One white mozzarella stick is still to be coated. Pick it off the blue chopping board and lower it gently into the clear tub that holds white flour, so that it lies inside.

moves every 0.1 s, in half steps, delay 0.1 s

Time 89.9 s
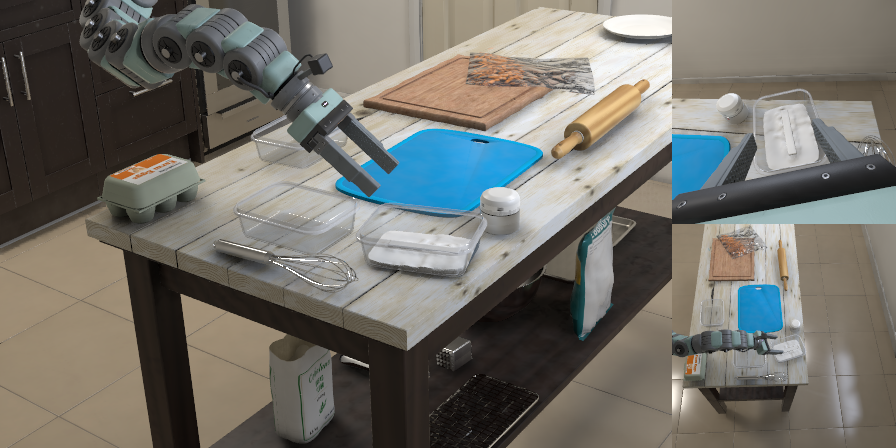C525 R510657614570566473465499406080e415620666

done
